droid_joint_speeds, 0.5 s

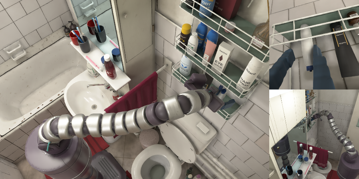R joints 39 28 2 -9 30 31 -28, 778 -438 248, 74 -1 -67, 3 100 3, 60. Torso joints 480. Camera 154 -652 1269, 28 43 -86, 76 -64 -7

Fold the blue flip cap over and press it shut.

[0.06, 0.09, 0.02, -0.12, 0.27, 0.03, 0.03, 0.48, 0.000]
